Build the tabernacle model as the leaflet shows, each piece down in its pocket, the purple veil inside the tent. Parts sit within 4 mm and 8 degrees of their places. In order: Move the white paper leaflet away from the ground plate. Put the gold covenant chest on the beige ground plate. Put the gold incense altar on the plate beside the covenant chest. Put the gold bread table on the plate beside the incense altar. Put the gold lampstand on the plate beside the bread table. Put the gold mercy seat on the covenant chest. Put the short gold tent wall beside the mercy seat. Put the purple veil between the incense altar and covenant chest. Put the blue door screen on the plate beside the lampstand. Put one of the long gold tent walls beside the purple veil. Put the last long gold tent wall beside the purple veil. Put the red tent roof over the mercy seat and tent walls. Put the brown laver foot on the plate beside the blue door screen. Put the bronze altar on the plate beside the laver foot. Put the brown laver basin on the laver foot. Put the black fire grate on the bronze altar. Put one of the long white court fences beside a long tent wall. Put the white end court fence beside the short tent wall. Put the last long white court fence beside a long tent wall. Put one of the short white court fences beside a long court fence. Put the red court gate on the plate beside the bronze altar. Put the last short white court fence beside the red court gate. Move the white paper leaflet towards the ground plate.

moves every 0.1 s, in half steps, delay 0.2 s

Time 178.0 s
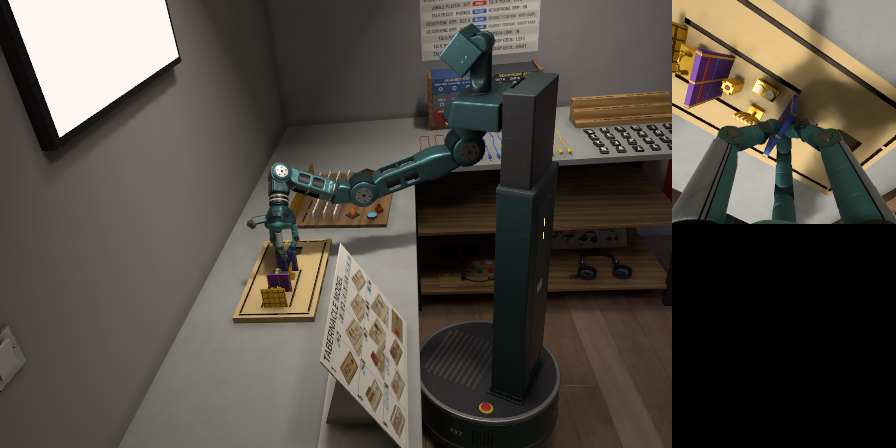C528 R431726624499599488509512599003t500486653i507504652m494504652e495692654

R500510500
R500508500
hold
hold
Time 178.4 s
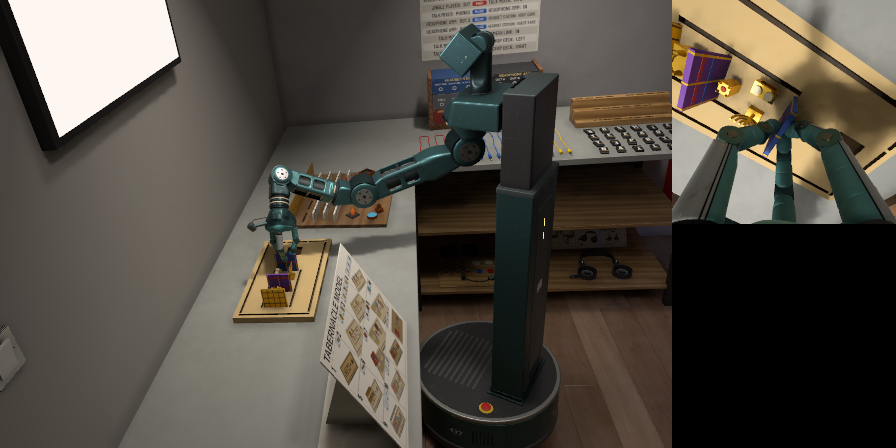C528 R431728624499599488510512599003t500486653i507504652m494504652e496693654

Rt500505498i495497497m506497497
Rt500499500i499500500m501500500
Ri501500500m499500500
Rt500499500i501501500m499501500
Rt500499500i502501500m498501500
Rt500498500i503501500m497502500
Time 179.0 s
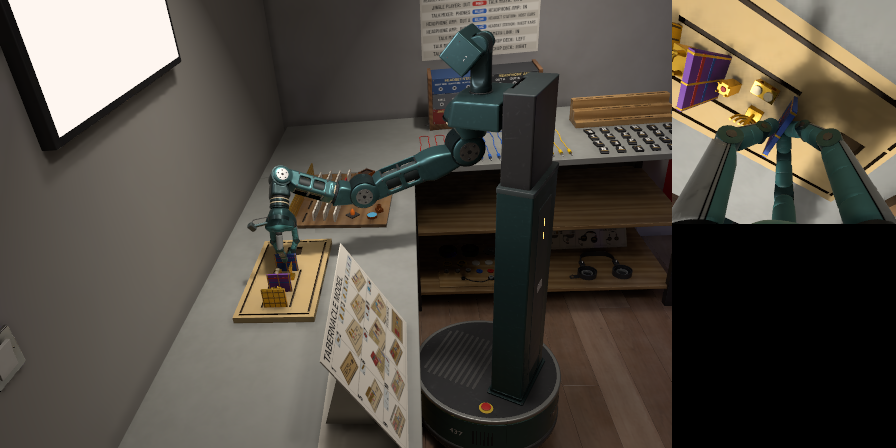C528 R431728624499599487510513599005t500484654i507504652m493504653e496693654

Rt500493499i509505500m489506499
Rt500495499m491505500
Rt500498499
Rt500502500
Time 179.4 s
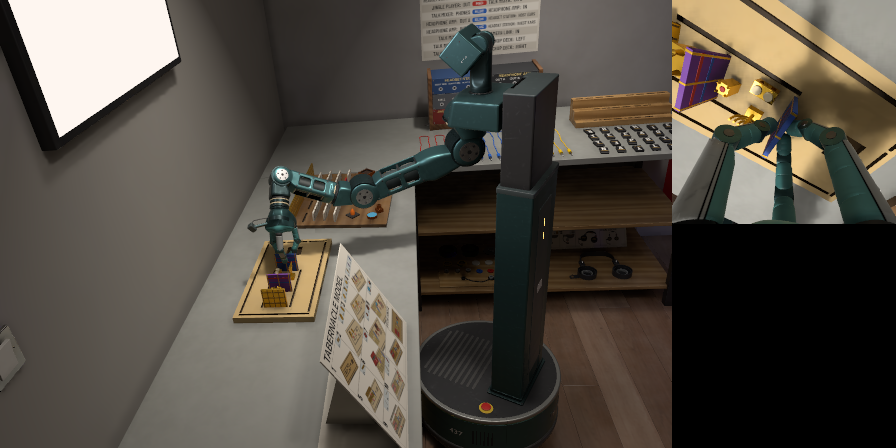C528 R431729624499599488510512599013t500480653i511506652m489506652e496694654

Rt500502500
hold
hold
hold
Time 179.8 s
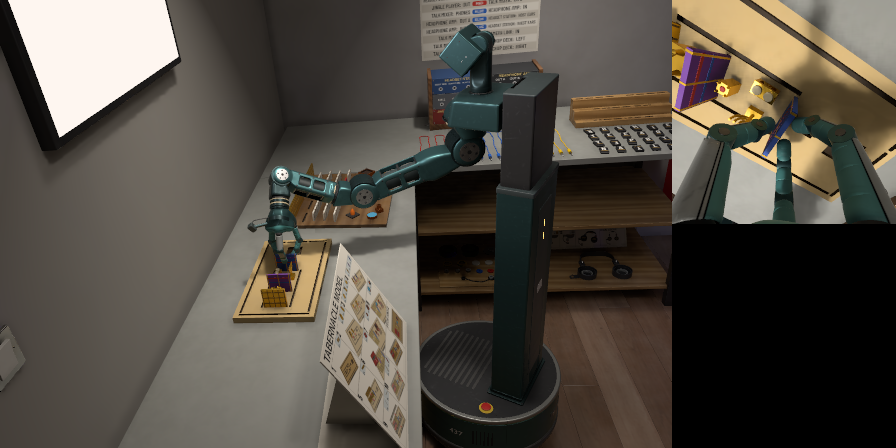C528 R431729624499599488510512599023t500479653i517510652m483510653e496694654

R501492502
R501486502
R500480500
R500476500
R500470500
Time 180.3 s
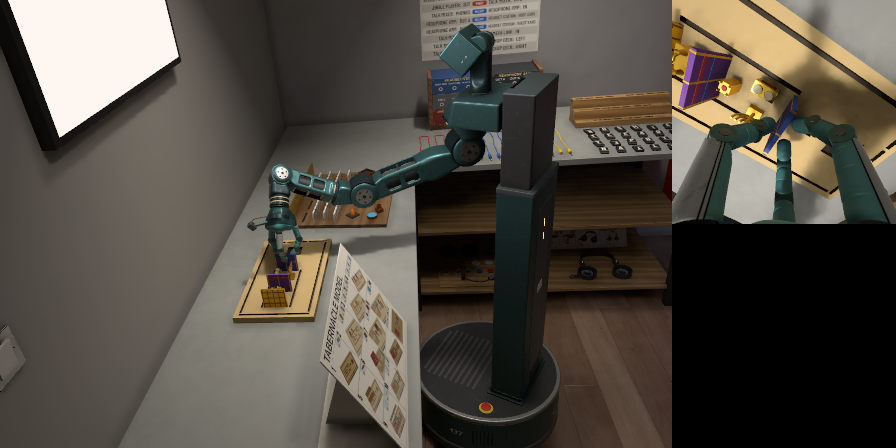C528 R431727624499599488509512599023t500480653i517510652m483510653e496693654

R499464503500502500500
R501460513502504499500
R503460528503510501500
R502460559501520502500
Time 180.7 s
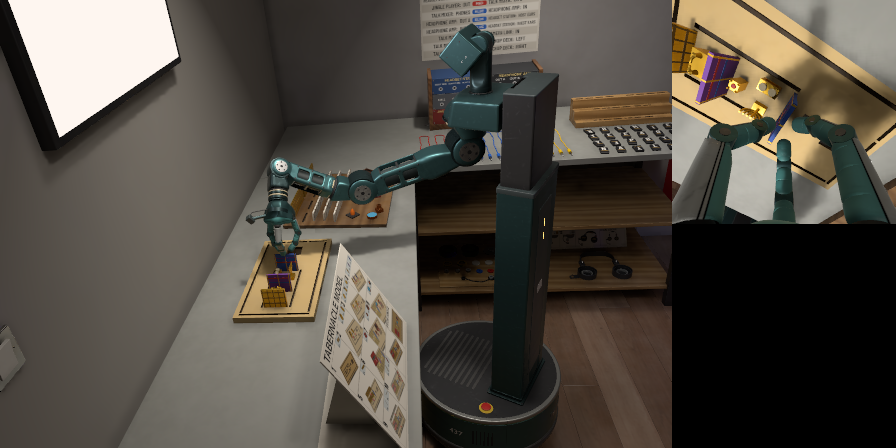C528 R431721624499599488510512599023t500480653i517510652m483510653e495690654

R504464586503528501500
R506470601503530501500
R505480604503532501500
R506486605504532502500
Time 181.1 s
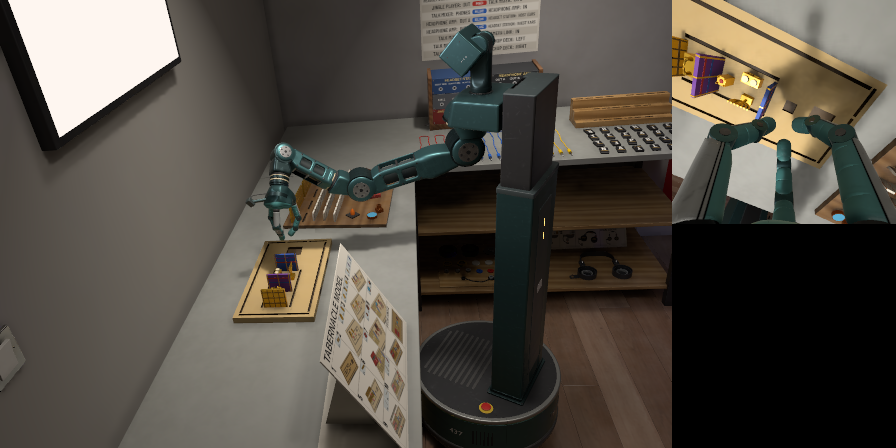C528 R431712636496599490523511597023t500480653i517510652m483510653e495690660

R506490605504532502500
R506492605504532502500
R504494606504532502500
R504494606504532502500
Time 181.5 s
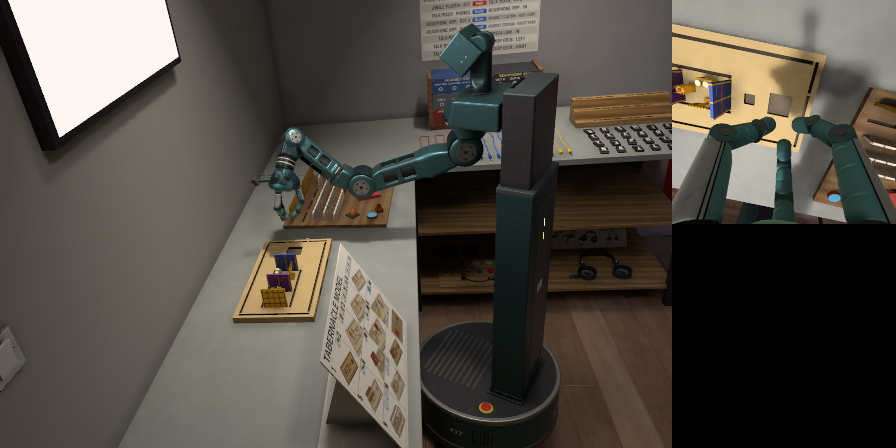C528 R433709659493599493545510589023t500480653i517510652m483510653e496693672

R505496604502532503500
R506496605502532503500
R506498605502532503500
R506498605502532503500
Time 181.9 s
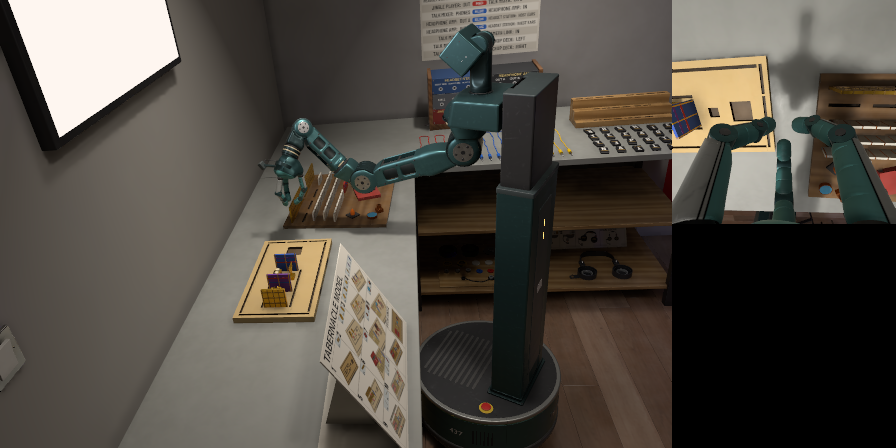C528 R433707682489599497565510575023t500480653i517510652m483510653e499695683

R508500604504532502500
R508500604505530504500
R508502604503530505500
R509502606503530505500
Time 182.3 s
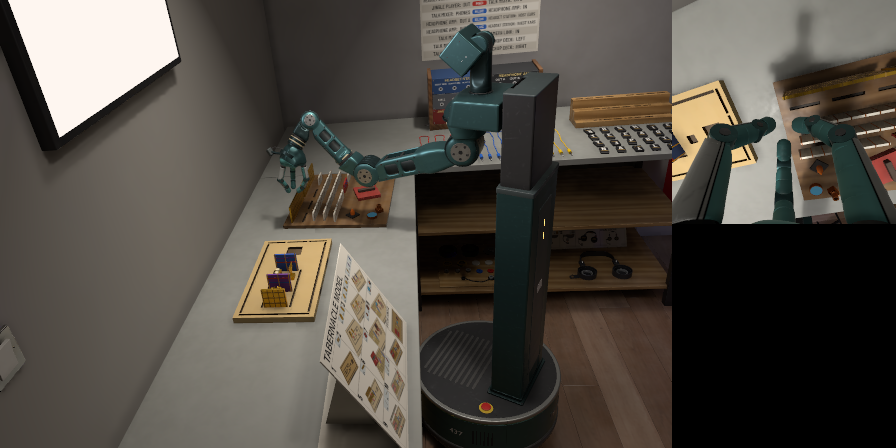C528 R435707705487599501581510557023t500480653i517510652m483510653e503694694

R509504606503532505500
R508506604504532507500
R510506603504530507500
R510506603504530507500
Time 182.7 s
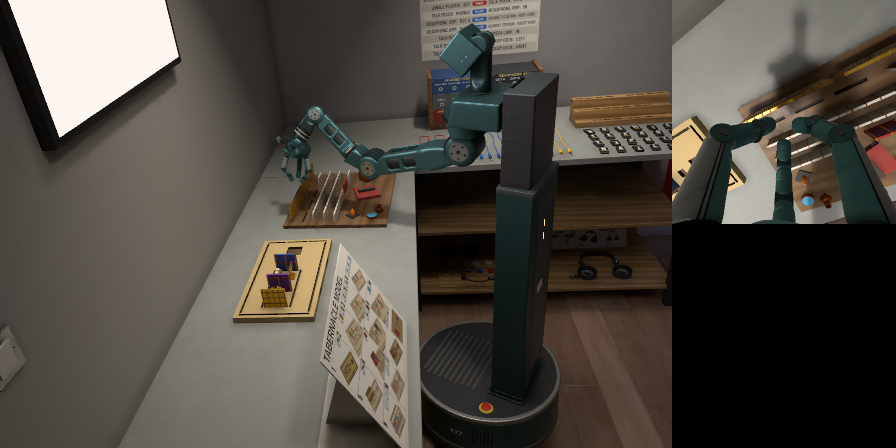C528 R437708729484599506592512537023t500480653i517510652m483510653e507692703

R511510605502532508500
R511514605503532510500
R511518602503532510500
R512524600505532509500
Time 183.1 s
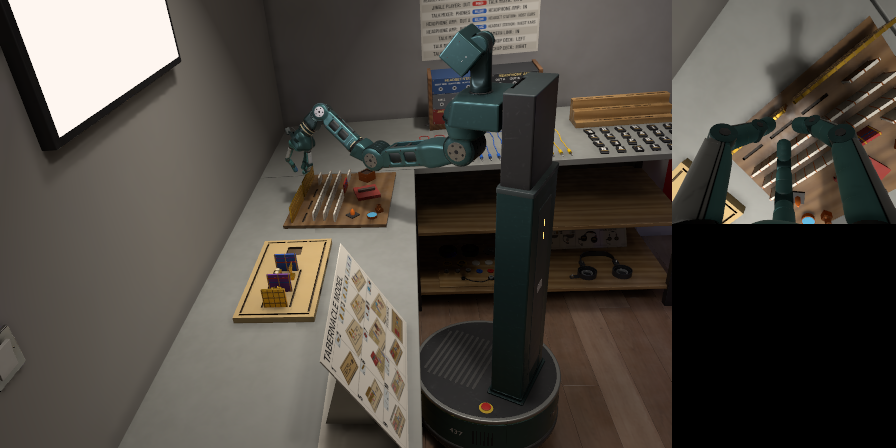C528 R439710752482598512597517515023t500480653i517510652m483510653e512688712

R512530595505532509500
R508536574502526508500
R505536548501518506500
R501528522502508503500
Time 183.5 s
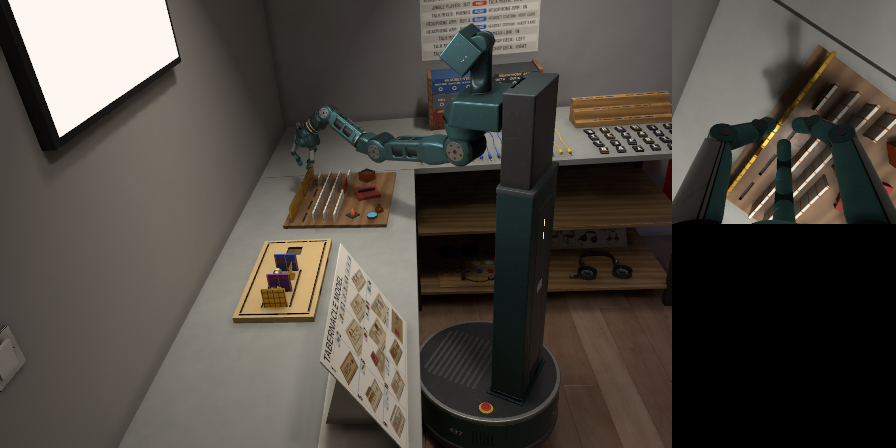C528 R441715773479596518597522492023t500480653i517510652m483510653e516683718

R500518507
R498510501
R500504500501500502500
hold
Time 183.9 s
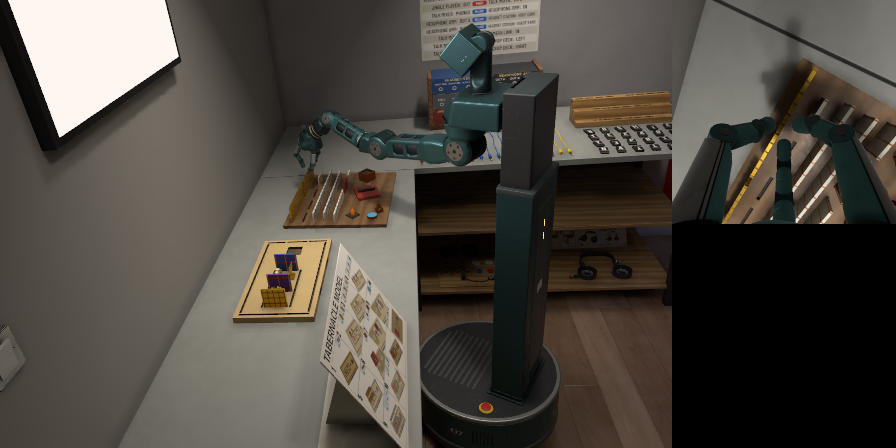C528 R442721780478595521596525484023t500480653i517510652m483510653e517682720

R500500500
hold
hold
hold
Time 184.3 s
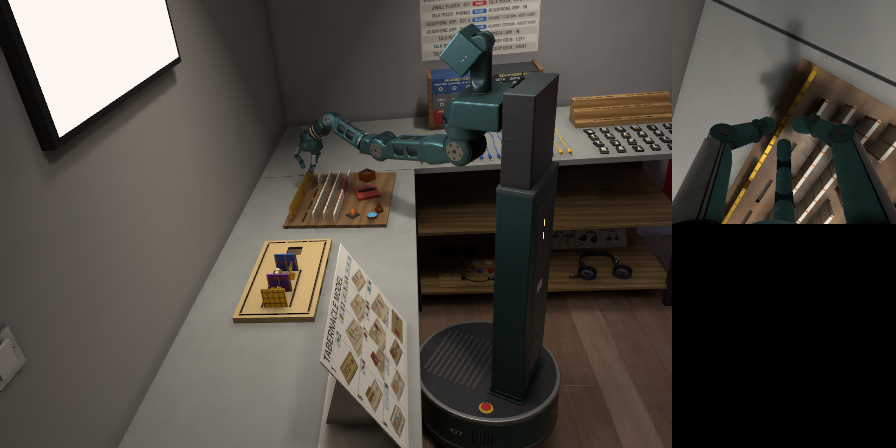C528 R442721780478595521595526484023t500480653i517510652m483510653e518684720

R499508498t500498500i502501500m498501500
R499516498
R499524498
R498528501
R500526500
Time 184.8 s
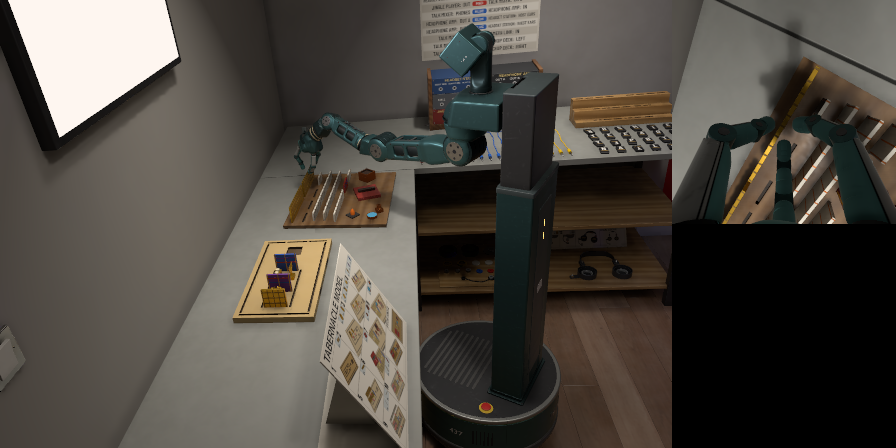C528 R442723780478595521595526484026t500478653i518511652m481511653e518685719

R500518500
R500512500
R500508500
hold
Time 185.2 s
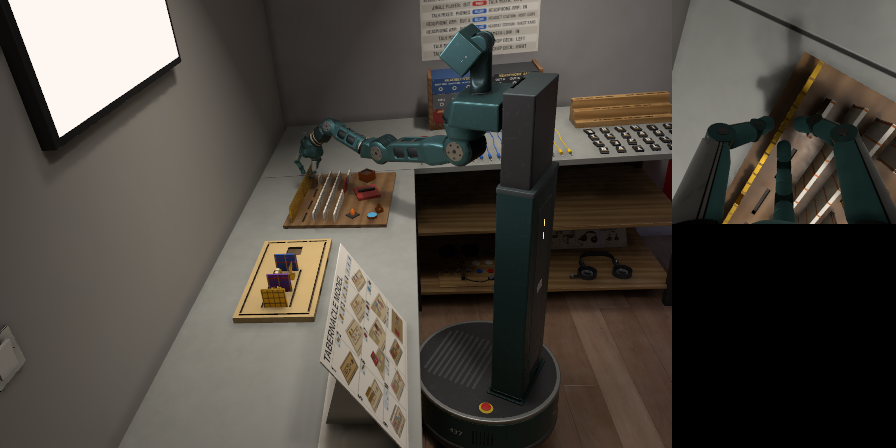C528 R442728780478595521595526484028t500478653i519511652m481511653e518686719

hold
hold
Rt500506500i496498500m505497500
hold
Rt500506500i496498500m505497500
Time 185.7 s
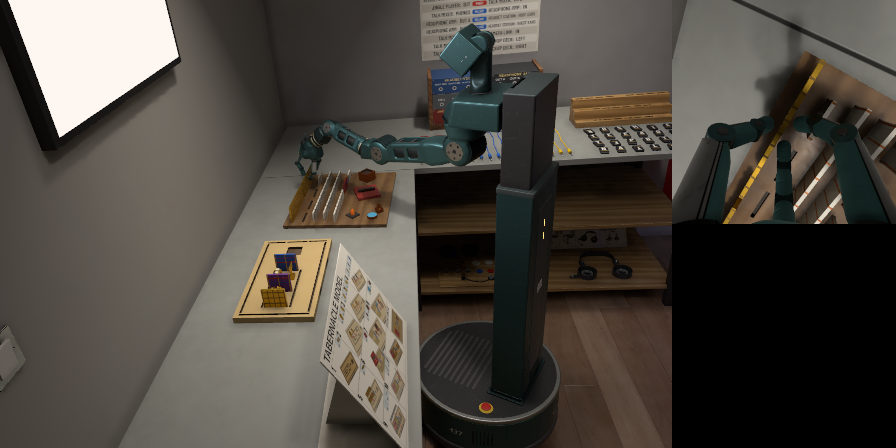C528 R442729780478595521595526484027t500478653i519511652m481511653e518687719

Rt500506500i496498500m505497500
Rt500505500i496498500m505497500
Ri496498500m505497500
Rt500500499i496498500m506496499
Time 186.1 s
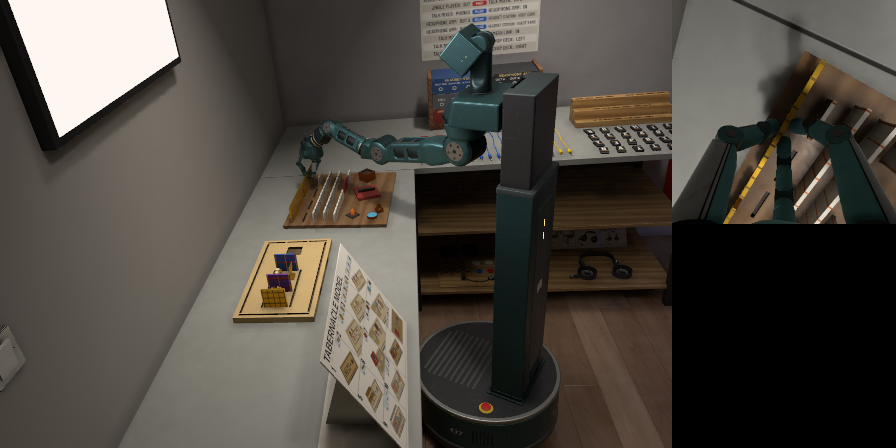C528 R442729780478595521595526484014t500486653i514508652m487508653e518687719

Ri496498500m507496499
Ri495497500m508496498
Ri495497500
Ri495497500
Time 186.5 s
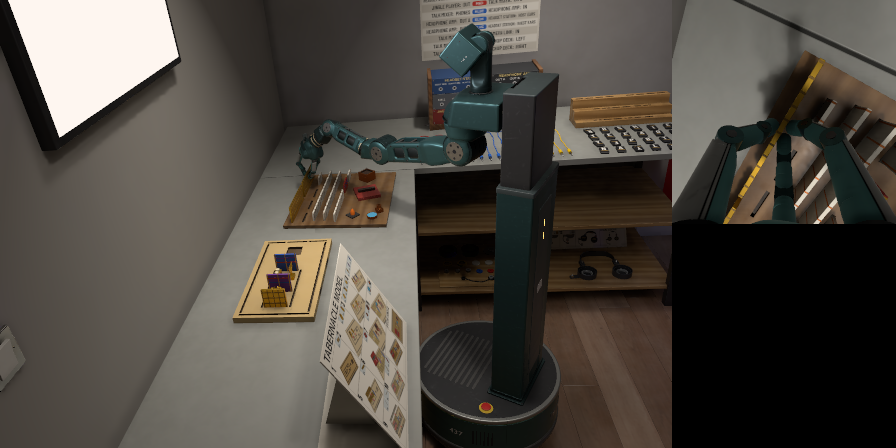C528 R442729780478595521595526484009t500484653i510506653m490506654e518687719

Rt500505497i496498497m507496496
Rt500511495i491495493m513493492
Rt500515493i486492489m518490488
Rt500516493i485491490m518489488
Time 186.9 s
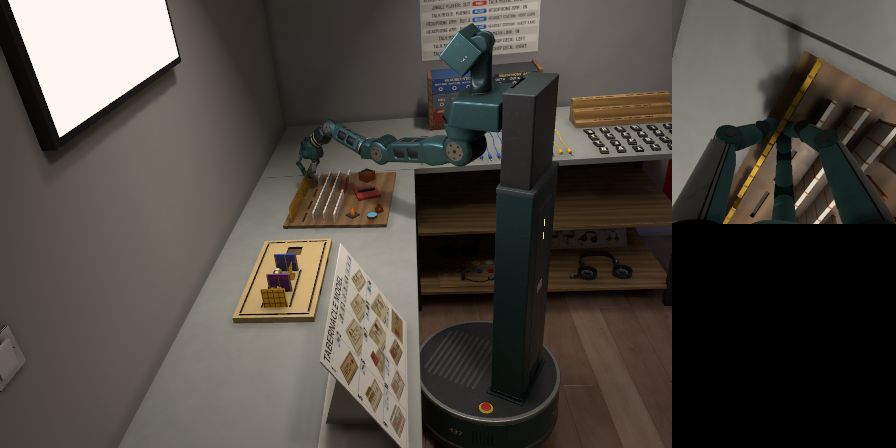C528 R442729780478595521595526484005t500484653i506504653m492504654e518687719

Rt500515493m518489488
Ri486492490
hold
R498500501
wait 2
R498494501
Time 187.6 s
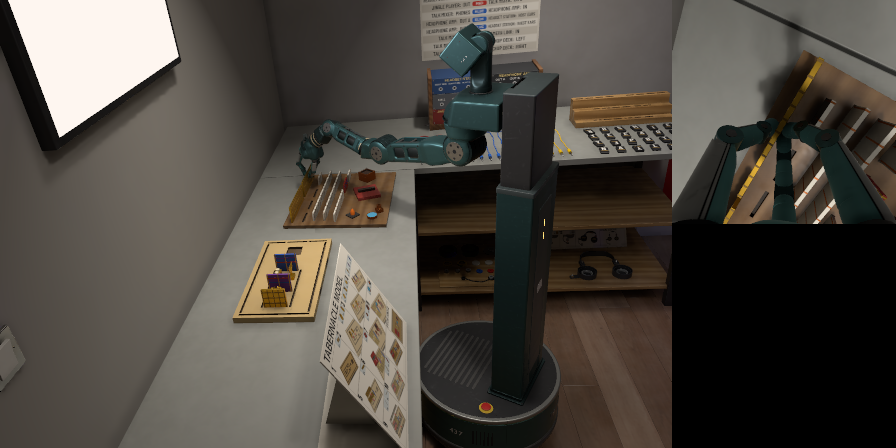C528 R442729780478595521595525484003t500484653i505503651m493504653e518687719

R498486501
R498478501
R497474499
R497474499
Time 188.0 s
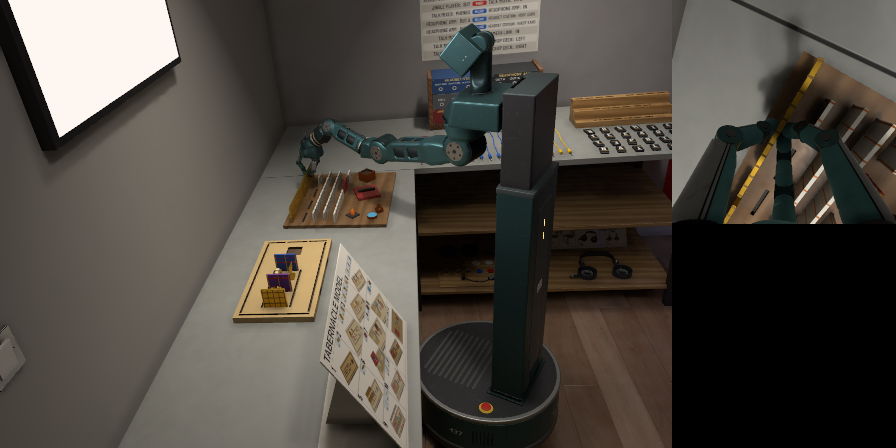C528 R442728780478595521596525484003t500484653i505503651m493504653e518686719

R500482500
R503486501
R503490501
R500494500
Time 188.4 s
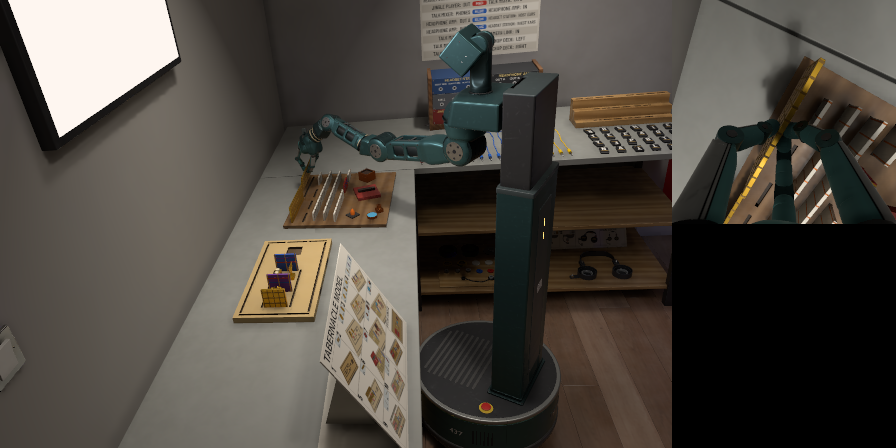C528 R442723780478595521595526485002t500486653i505503651m494504653e518684719

hold
hold
hold
R500480500
R501458497
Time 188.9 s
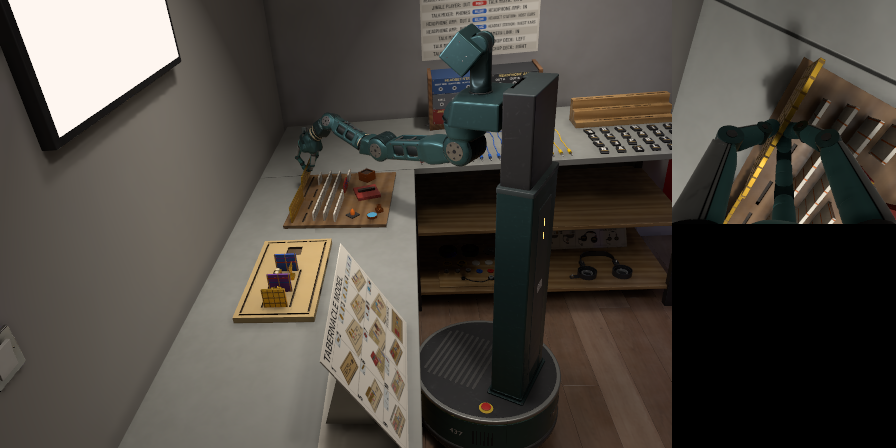C528 R442722780478595521595526484002t500486653i505503651m494504653e518684719

R501436490501492497500
R501428478501480495500
R501434462502464492500
R501452446502450487500
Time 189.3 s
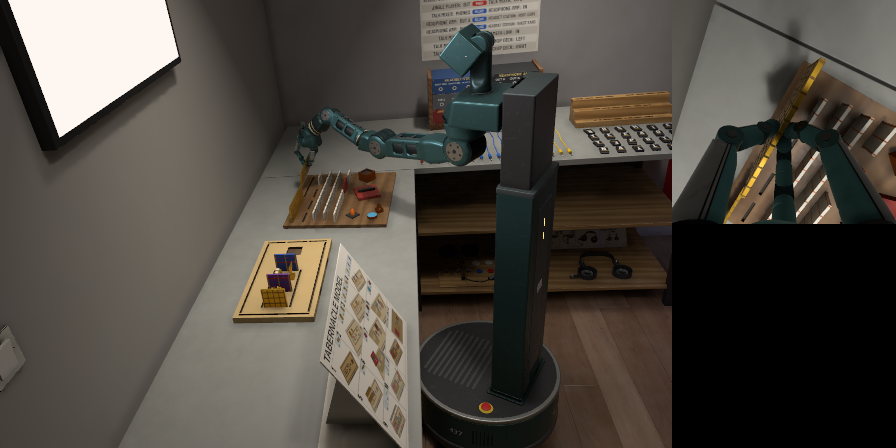C528 R442715780478595521596525487002t500486653i505503651m494504653e517680720

R500470440502444487500
R499482438502442487500
R498490437502442487500
R497494435502442487500
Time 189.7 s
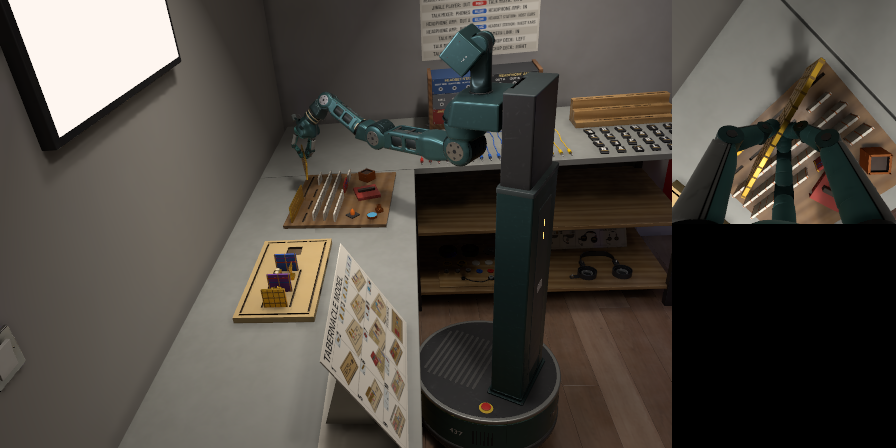C528 R442704769479597516597517520002t500486653i505503651m494504653e516672720

R499496431501442490500
R503496431502442492500
R505500430502442492500
R506502427501442490500
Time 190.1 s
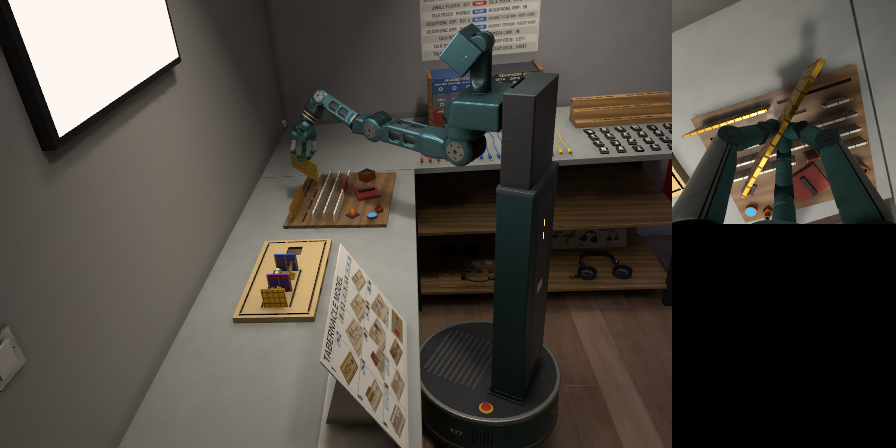C528 R441702755482598510580509559002t500486653i505503651m494504653e513664717

R508504426499442491500
R507502429501444495500
R499500438503452498500
R485502446505458504500
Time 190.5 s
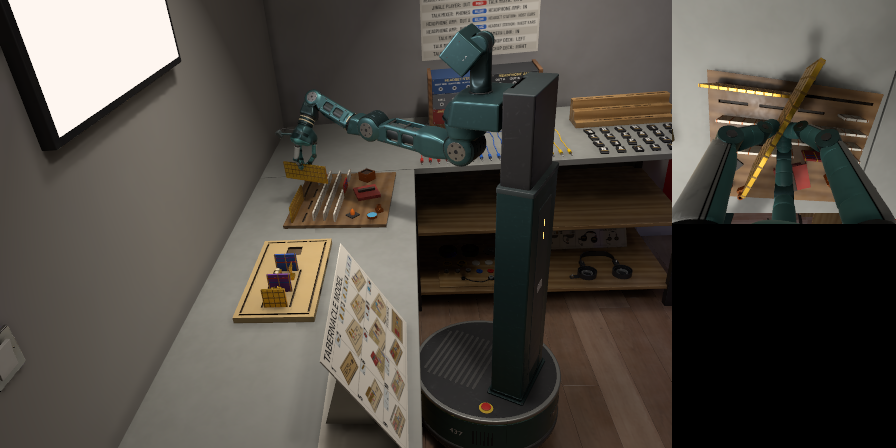C528 R442703740485599504547503588002t500486653i505503651m494504653e510662713

R464500442509458511500
R446500436513454518500
R438498430516452523500
R441500430518450522500
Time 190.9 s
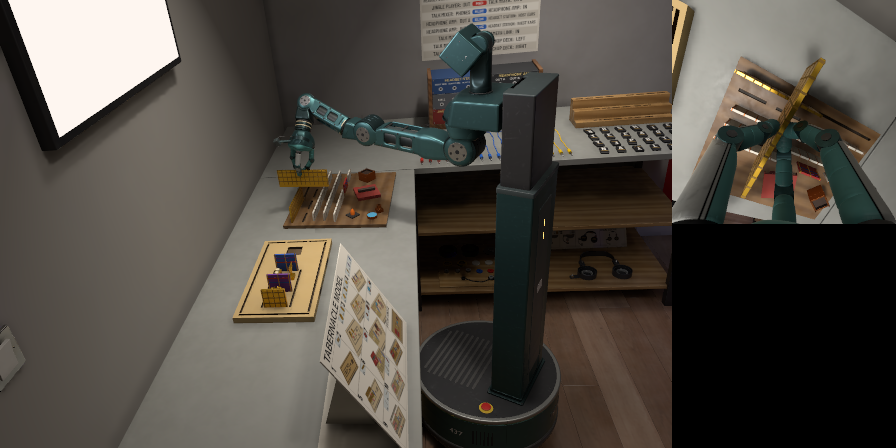C528 R438703727480598503514500599002t500486653i505503651m494504653e505663707

R445502435521450520500
R450500439524450521500
R455500443526452520500
R457500446526452517500
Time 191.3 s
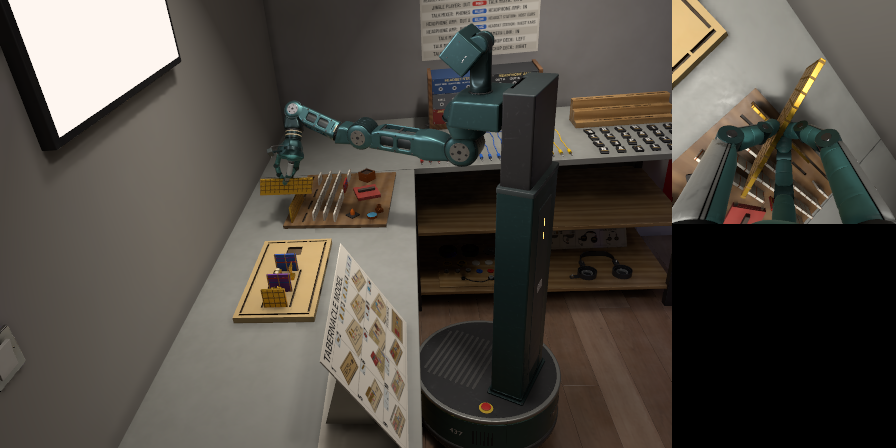C528 R425703712463593506478485597002t500486653i505503651m494504653e500662698

R464500451527450514500
R469498455529450513500
R474498460530452512500
R477498460531452510500
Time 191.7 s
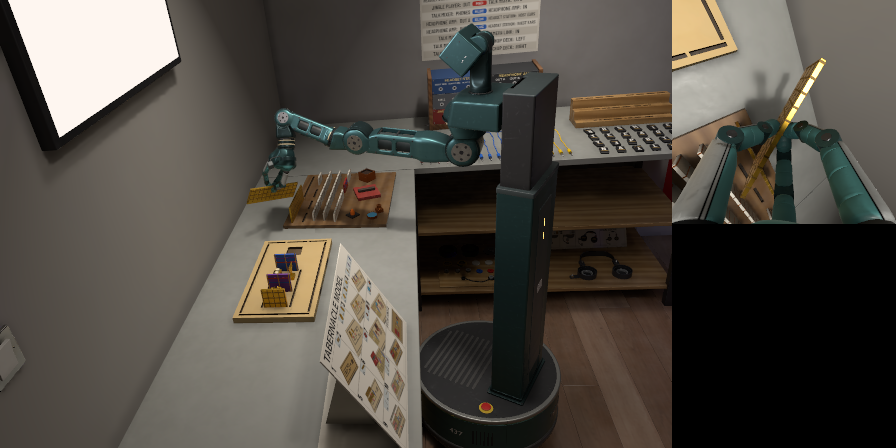C528 R415703700449586507449463578002t500486653i505503651m494504653e496662689

R480500463532450507500
R486498464533450504500
R491500466532450502500
R493500465530450499500
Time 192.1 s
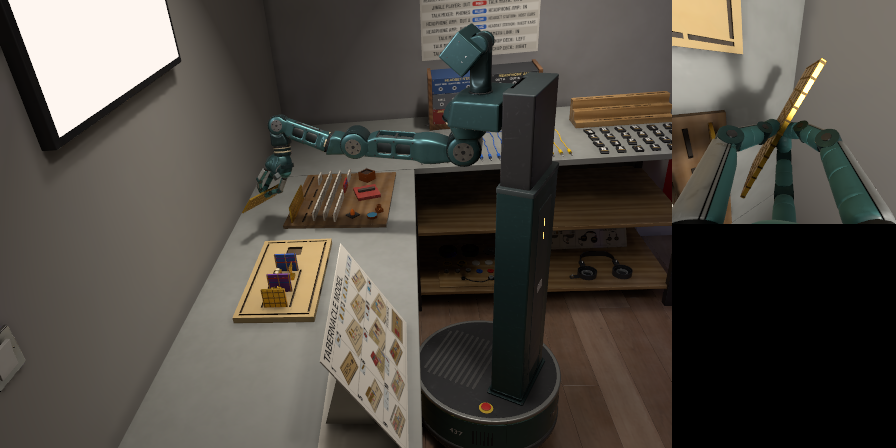C528 R410703692441580505429445544002t500486653i505503651m494504653e494663681

R496500465530450496500
R500498465532450495500
R505500465530450492500
R507500461529450490500
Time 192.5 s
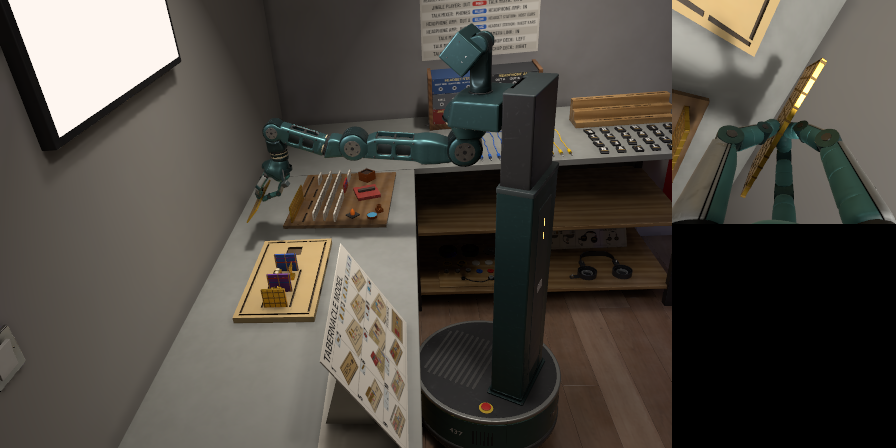C528 R408703684440580501420440501002t500486653i505503651m494504653e493661674

R511496459528450488500
R514500457527452487500
R517496453526450485500
R519498449525450483500
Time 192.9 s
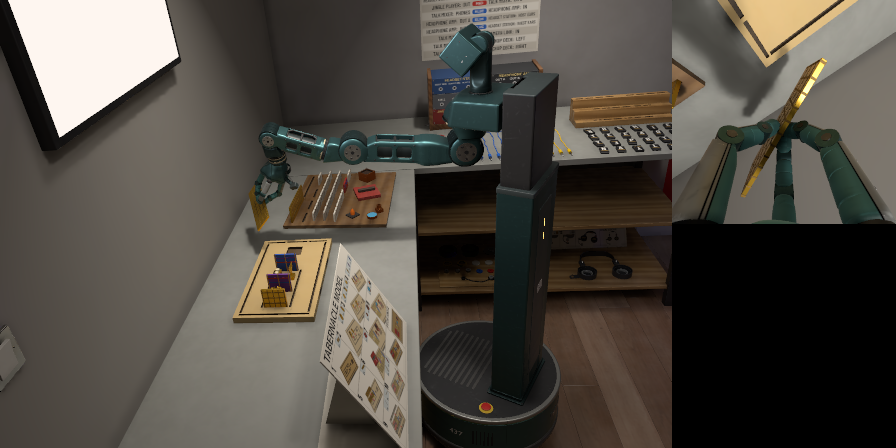C528 R410704676446584496424450459002t500486653i505503651m494504653e492661666

R521494446524450481500
R526494441523450480500
R529494434520450479500
R532494428519450477500
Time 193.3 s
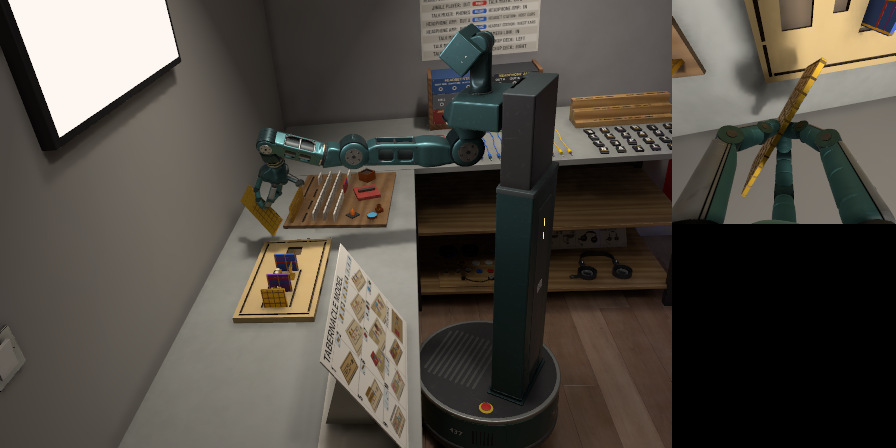C528 R414703665459591495441469425002t500486653i505503651m494504653e492661657

R534494424516450477500
R538492422514450476500
R543492419513448474500
R543492419511448475500
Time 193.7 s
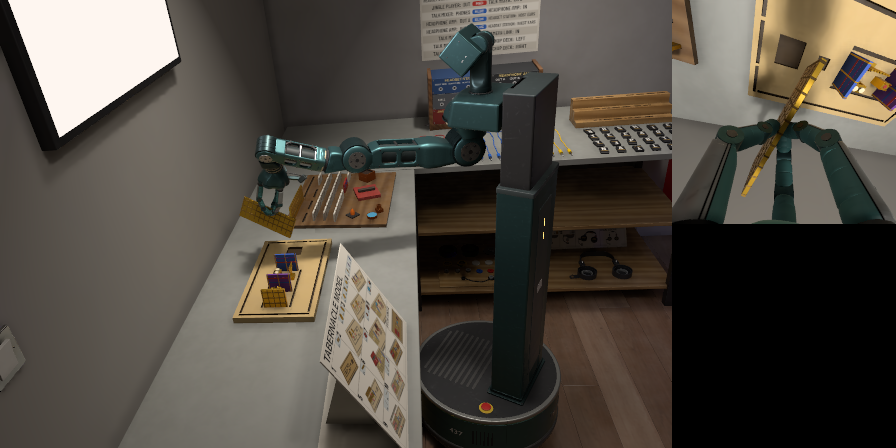C528 R421702650477597496471489405002t500486653i505503651m494504653e493660646

R535494429509448483500
R525494439508448490500
R521498446508446493500
R521498446506446494500
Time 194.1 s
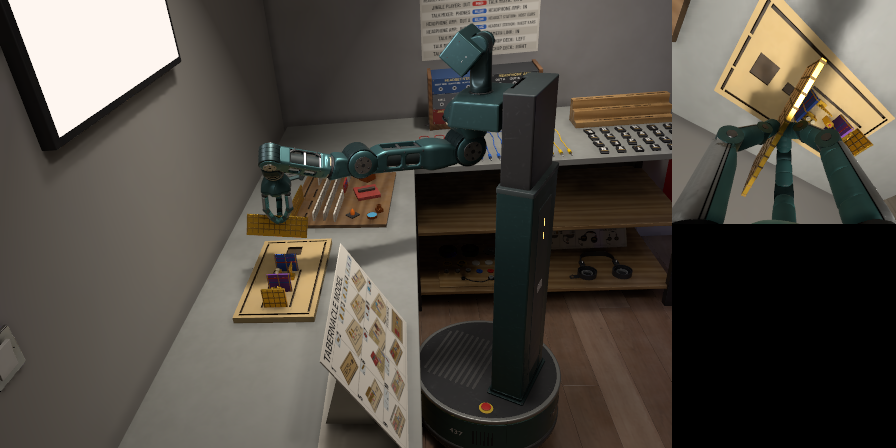C528 R430700633495600499509499400002t500486653i505503651m494504653e495662635

R520500447507444496500
R514498448508442498500
R510498450509442499500
R508498451509442499500
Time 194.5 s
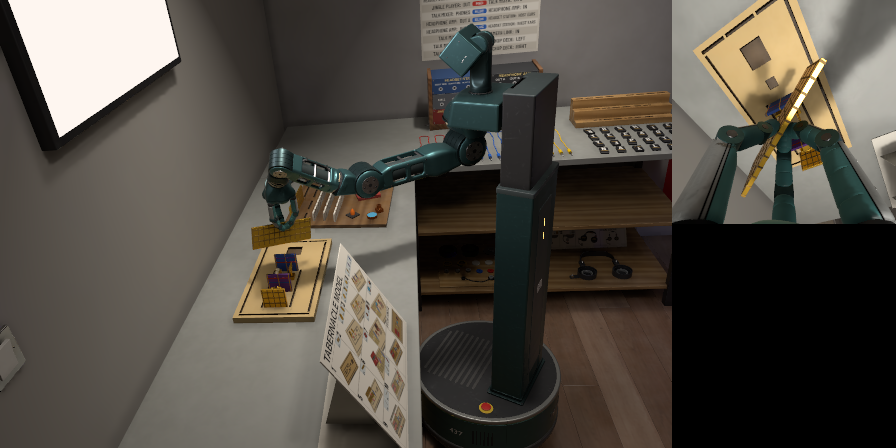C528 R435700621499600503548504412002t500486653i505503651m494504653e498673627

R511500452509442499500
R512502453509444499500
R515508454511444498500
R516514456512444497500
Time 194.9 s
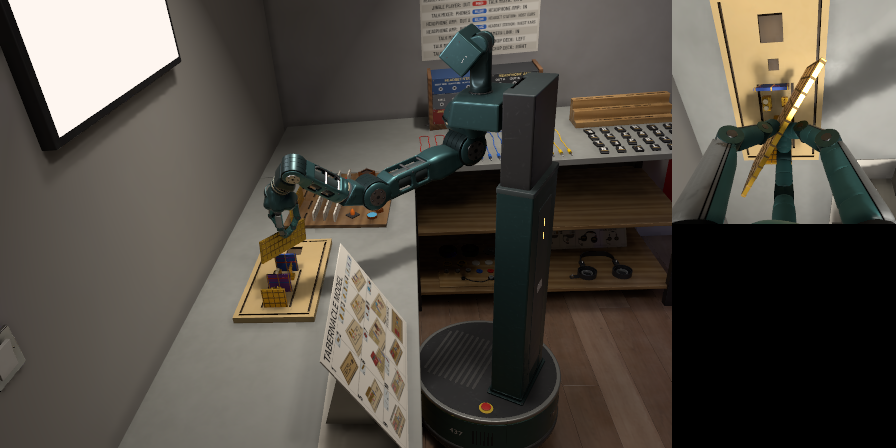C528 R437700611497599509581508442002t500486653i505503651m494504653e502680621

R512520465510454497500
R509522476508468498500
R506520487504482500500
R504518495500492500500
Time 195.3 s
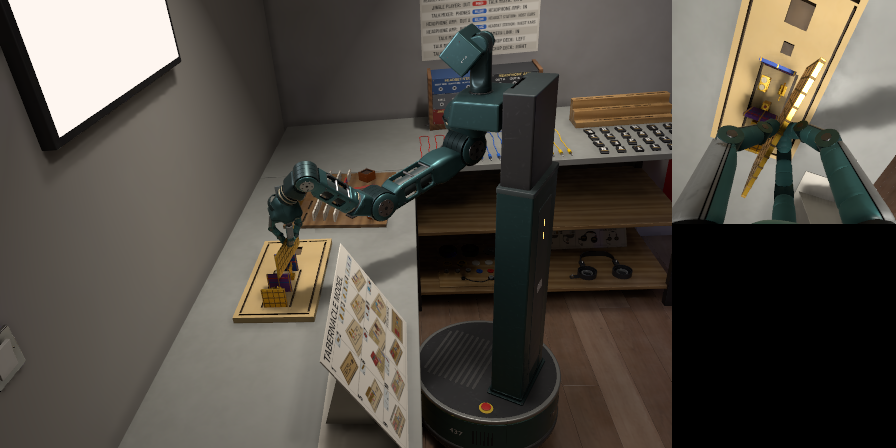C528 R440703602494599516597510478002t500486653i505503651m494504653e506687617

R502510499
R500504500500500500500
R500500500
hold
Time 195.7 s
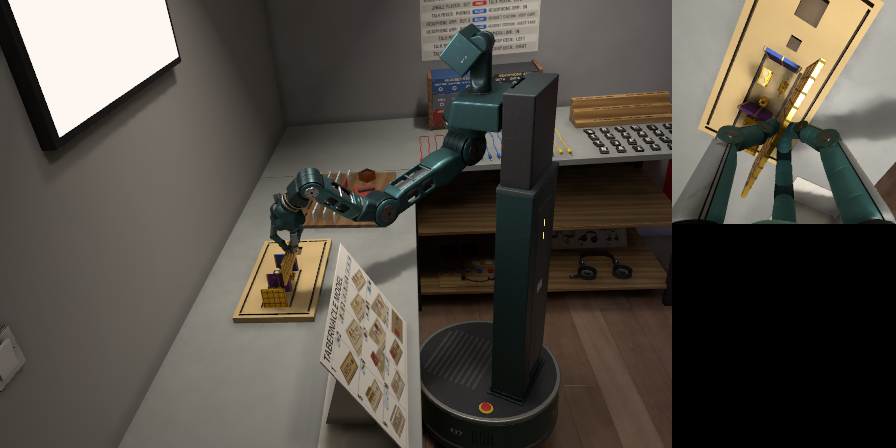C528 R440707600492598517599510487002t500486653i505503651m494504653e508691616

hold
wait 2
R500504500499498498500
R500512500
R501522502499500498500
